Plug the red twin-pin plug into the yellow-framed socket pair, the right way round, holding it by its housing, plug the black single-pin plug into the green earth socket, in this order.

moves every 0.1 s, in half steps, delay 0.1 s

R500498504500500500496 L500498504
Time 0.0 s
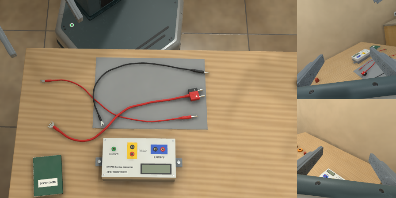C568 R456688354551529419415505447128e369734398 L579724426452508413414516548128e603790530

R506498492504500500500
R515500474508500500495
R531506451512502492500
R545516435512504478496
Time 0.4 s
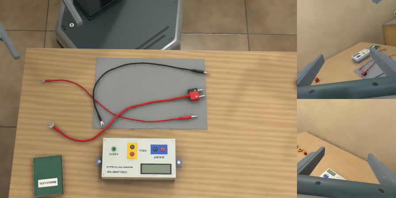C568 R457688351551531420415506448119e368732398 L579724426452508413414516548128e603790530

R555530433505506464500
R561540441497508456496
R561548459491508452500
R557550475487504452496
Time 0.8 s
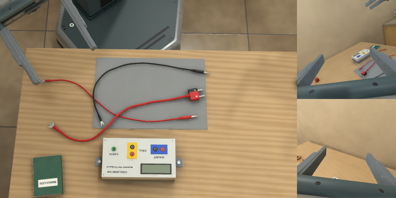C568 R465694340554524419416524451111e369736398 L579724426452508413414516548128e603790530

R558558489487500450500
R562566497487496452495e595698550
R570582506485488458500e596696576
R578594514483482468496e580674598
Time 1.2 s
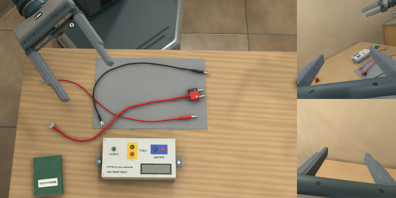C568 R475704338558504418425542449102e380761401 L579724426452508413414516549128e603790530

R581600524480474484500e538626603
R579600530478468500496e492568588
R571594534478464512500e449510561
R565586537480462520496e423460530
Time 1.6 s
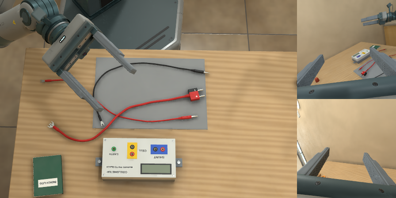C568 R488720341569491428437541434094e389784416 L579724426452508413414516549128e603790530

R555576533481462526500e410420500
R549568531483464530495e407390476
R541556527483466534500e413366456
R533540523483470536496e425348444
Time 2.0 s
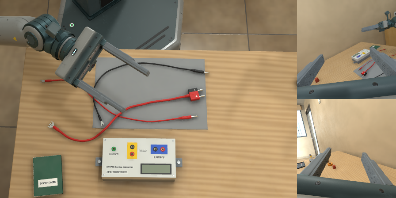C568 R498732346583495444447525419085e376776419 L579724426452508413414516549128e603790530

R526530519483474540500e437336437
R520524516483478542496e452320433
R526532521487476536500e471326435
R535548529495470524500e489348440
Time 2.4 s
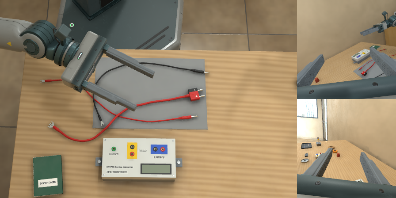C568 R502738348590509457456506410077e365751410 L579724426452508413414516549128e603790530

R533548527500472512500e503388452
R520534518e505426468
R506514510500492502500e506448480
R500504506e502464488
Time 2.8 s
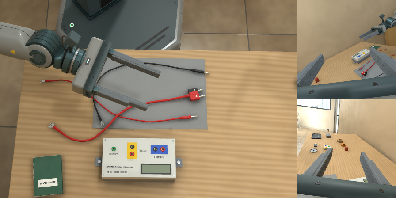C568 R507745351594515469468502405077e364732402 L579724426452508413414516548128e603790530

Re502474492
hold
Re502482494
hold
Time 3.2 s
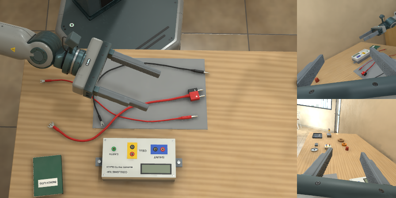C568 R507745352594516469469502405077e364727401 L579724426452508413414516549128e603790530

hold
Re504484494
hold
hold
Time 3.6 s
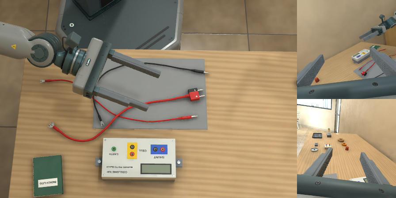C568 R507745352594516469469502405077e364725400 L579724426452508413414516549128e603790530

Re502486496
hold
hold
hold
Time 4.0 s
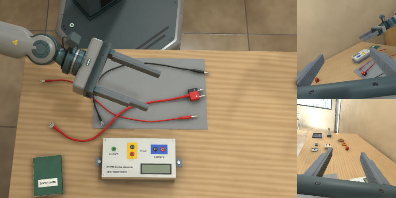C568 R507745352594516469469502405077e364723400 L579724426452508413414516549128e603790530

Re502488496
hold
hold
Re502486496
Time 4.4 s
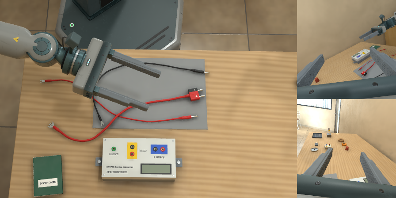C568 R507745352594516469469502405077e364721399 L579724426452508413414516549128e603790530

hold
hold
hold
Re502486496
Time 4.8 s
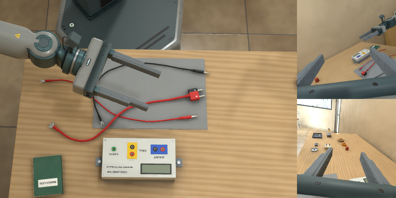C568 R507745352594516469469502405077e364720399 L579724426452508413414516549128e603790530

hold
hold
hold
Re500492498
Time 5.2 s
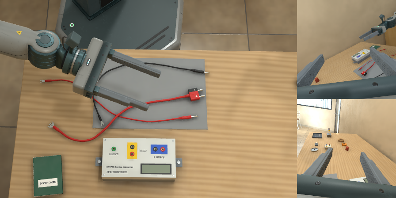C568 R507745352594516469469502405077e364718399 L579724426452508413414516549128e603790530

hold
hold
Re502492496
hold
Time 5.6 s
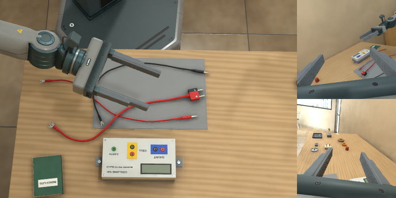C568 R507745352594516469469502405077e365717398 L579724426452508413414516549128e603790530

R498498504500498500496
R510518514500490504500
R525540523502480510500
R535554531500472512495
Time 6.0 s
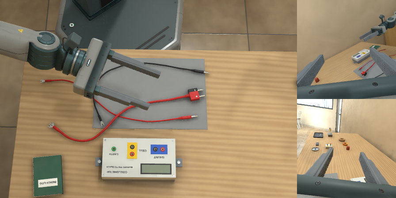C568 R508748353595517473473502404073e366717397 L579724426452508413414516548128e603790530

R537556531500472516500
R535556533500474516500
R531550529500476518500
R531554531498476522496
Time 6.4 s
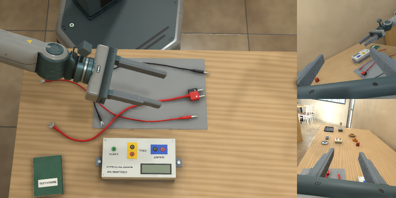C568 R513755357596524486485500401068e369720394 L579724426452508413414516548128e603790530

R535560533497472528500
R541568539493470532496
R543574541491470538500
R545580541491472540500
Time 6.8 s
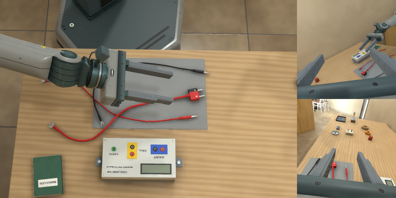C568 R519766363593537500501497400060e376722389 L579724426452508413414516548128e603790530

R547586543491474544500
R549594545493478542500
R551600545497482536500
R549596541503488528500
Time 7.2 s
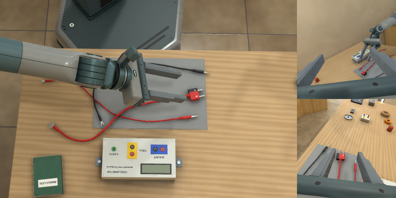C568 R527780369581558511516495402060e389724380 L579724426452508413414516548128e603790530

R539582531506492518500
R526560521
R514534512
R506512508502500502500
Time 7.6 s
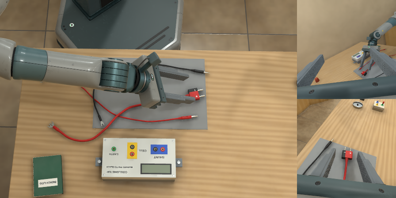C568 R534794374574565516521500402060e401730375 L579724426452508413414516549128e603790530

R502502504
hold
hold
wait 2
R500496504
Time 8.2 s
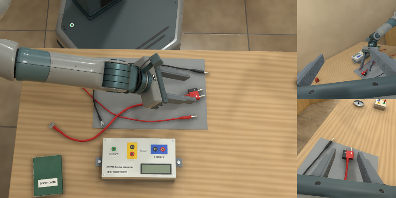C568 R534794374574565516521500402060e402730375 L579724426452508413414516548128e603790530

hold
hold
R500496502
L500498502
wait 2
R506506500498500500500
R514516498
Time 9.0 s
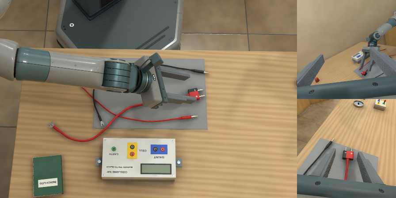C568 R534794374574565516521500402060e402730375 L579724426452508413414516549128e603790530

R520526498
R520530498
R516528500
R510522500
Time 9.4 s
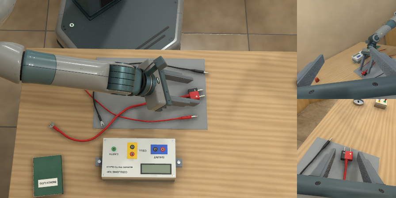C568 R537798374574565516521500402060e405732375 L579724426452508413414516549128e603790530

R504512500
hold
hold
R500500502500500500460
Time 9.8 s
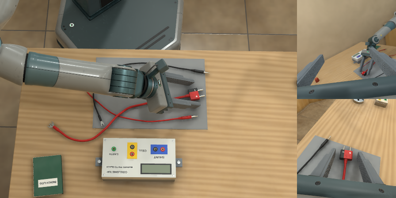C568 R538800373574565516521500402060e406734374 L579724426452508413414516549128e603790530

R500498502500500500460
R500498502500500500460
R500498502500500500490
R500498502500500500490
R500498504500500500490
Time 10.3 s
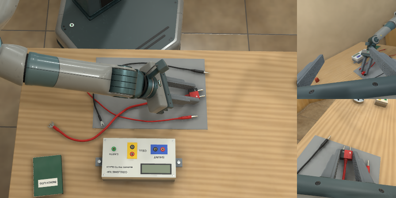C568 R538801373574565516521500402034e406734374 L579724426452508413414516549128e603790530

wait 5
R498480500
R494458496
R480430484498500504500
R465414471498500510500
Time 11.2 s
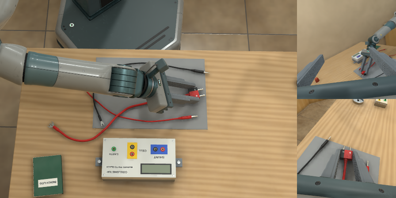C568 R537798373574565516521500402034e406733374 L579724426452508413414516549128e603790530

R447410455496502522500
R437416445497502534500
R435430441495504542500
R435442441495504546500e524436483
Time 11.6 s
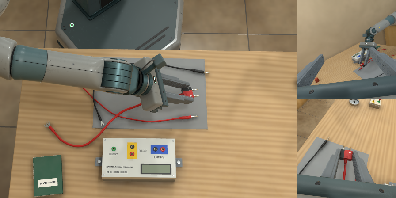C568 R530785367568572514520500402034e402725374 L579724426452508413414516549128e603790530

R437454441495506548500
R437460441495506550500
R437466443493506550500
R439472443493506550500
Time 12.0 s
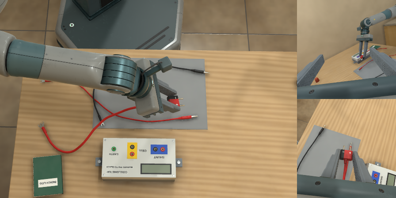C568 R520777357548587511518503402034e406716372 L579724426452508413414516548128e603790530

R441478443493506550500
R443482445493506552500
R445484447493506552500
R449486449493506552500
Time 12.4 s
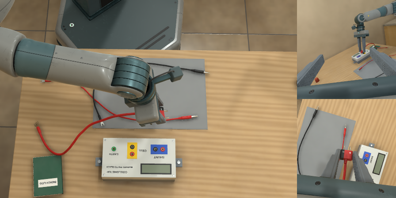C568 R511774348523597507513504401034e414710369 L579724426452508413414516548128e603790530

R453490451493506550500
R457492455493504550500
R461496459493504550500
R465498465493504550500
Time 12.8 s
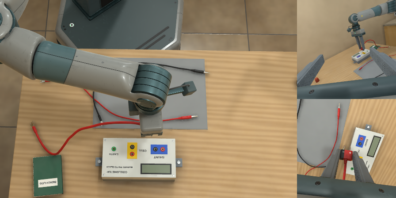C568 R503772339496600504509504401034e425705367 L579724426452508413414516548128e604790530

R471502469493506550500e602486494
R475504473493506550500e608480498
R481506476493506550500e612474503
R486506480493504550500e620480507
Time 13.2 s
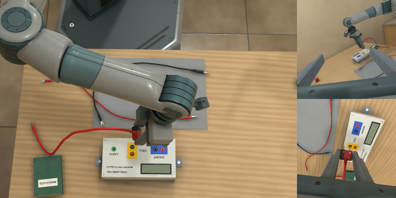C568 R498773334469595502505504400034e440702366 L579724426452508413414516548128e604790530

R490508482493504550500e626486513
R492514484493504548500e626494519
R494524488493504538500e610506518
R496530492495502528500e584518516
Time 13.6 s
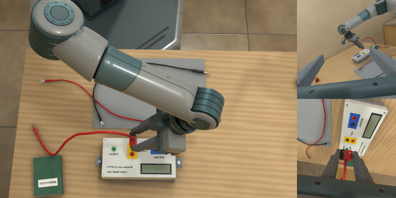C568 R496775330445583500502502400034e458699367 L579724426452508413414516548128e603790530

R496524496
R496514500498500508500
hold
R498500502
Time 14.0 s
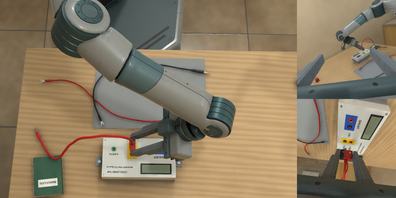C568 R495779329435576499501500400034e468701369 L579724426452508413414516549128e604790530

R500498502
hold
hold
hold
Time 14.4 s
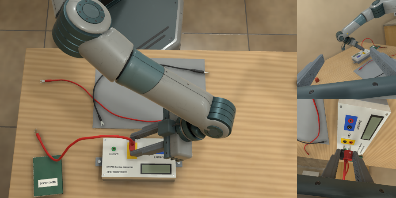C568 R495779329434575499501499400034e468701369 L579724426452508413414516548128e604790530

hold
hold
hold
hold
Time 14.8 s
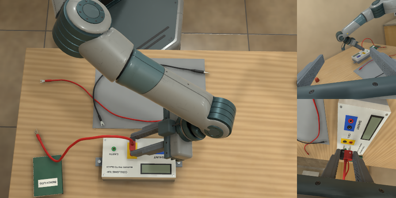C568 R495779329434575499501499400034e468701369 L579724426452508413414516548128e604790530

hold
R496508502
R496518502500502502500
R496522500
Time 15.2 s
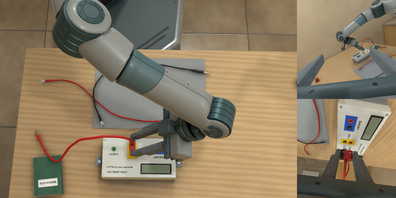C568 R495780329434575499500499400034e468702369 L579724426452508413414516548128e604790530

R498520500
R498516500
R498518502
R498522502
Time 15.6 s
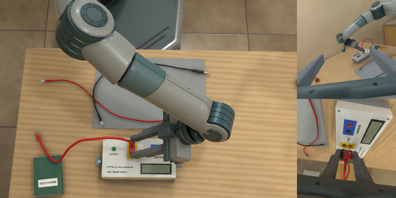C568 R495784329434575500500500400034e470704369 L579724426452508413414516549128e604790530

R498524502
R498526502
R498524502
R498522502
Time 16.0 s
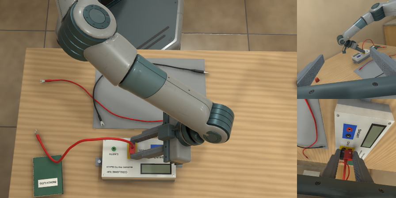C568 R495786329433574500500499400034e471706369 L579724426452508413414516548128e603790530

R498524502
R498524502
R498518502
R498508502
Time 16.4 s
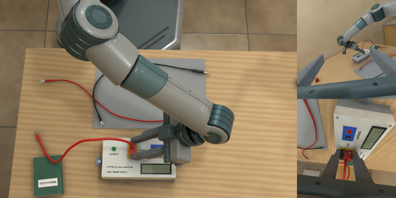C568 R495787329433574500500499400034e472708370 L579724426452507413414516549128e603790530

R498502502
R498498502
R498496502
R498494502
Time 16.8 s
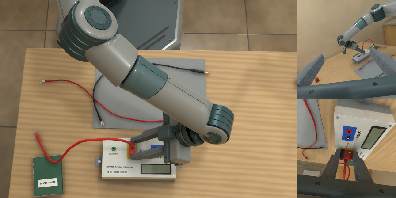C568 R495787329433574500500499400034e471707370 L579724426452508413414516549128e603790530

hold
hold
hold
R498494502500500500520
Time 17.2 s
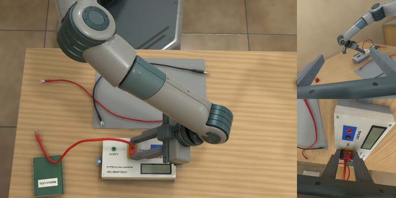C568 R495787329434575500500500400034e470707369 L579724426452508413414516548128e604790530

hold
hold
hold
hold
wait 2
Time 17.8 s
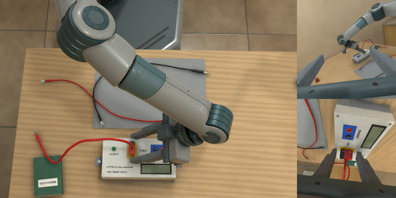C568 R495787329434575500500500400054e470707369 L579724426452508413414516549128e604790530

hold
R512484504
R528468505500500498500
R546448511498500490500
R558440519498502478500
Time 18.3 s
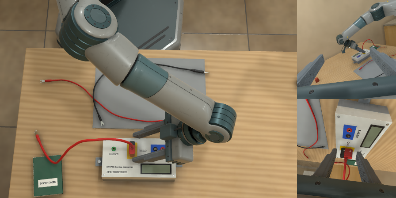C568 R497784329434575500500500400054e471706370 L579724426452508413414516549128e604790530

R557444525495504466500
R547456531495504458500
R539468533495504452500
R537476537497504450500
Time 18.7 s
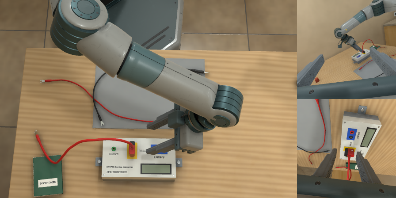C568 R506776333449586499498497400054e467699369 L579724426452507413414516549128e604790530

R535480543497506448500
R535482549497506448500
R533488555497506450500
R533490561497506450500e402498498
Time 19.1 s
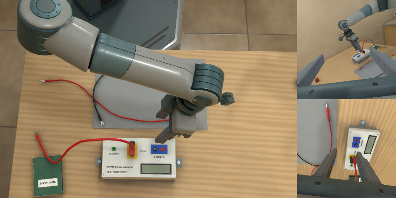C568 R512773339474597497495496400054e451694367 L579724426452508413414516549128e603790530

R535494565497504448500
R536498571497504448482
R536502575497504448500
R536506579497504448500
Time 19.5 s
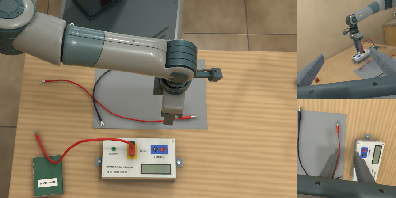C568 R518773349502600495491495401036e435695367 L579724426452508413414516549128e604790530

R536510583497506448500
R536514585497506448500
R536516587497504448500
R536520589497504448500e436542513
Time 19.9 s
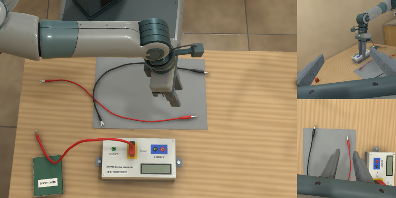C568 R524775362530595492486495401036e421700368 L579724426452508413414516549128e604790530

R534524589497504448500e442550513 Le498500500
R534528589497504448500
R536534589497502448500
R538542593497502450500
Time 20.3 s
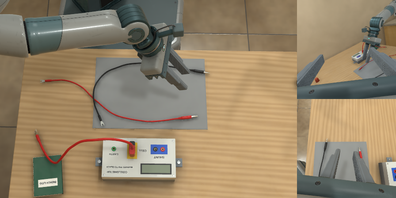C568 R530780377557581488482497402036e409711371 L579724426452508413414516549128e604790530

R542554591497502458500
R544566585497502466500
R539564563
R531558539500500488500e530564501
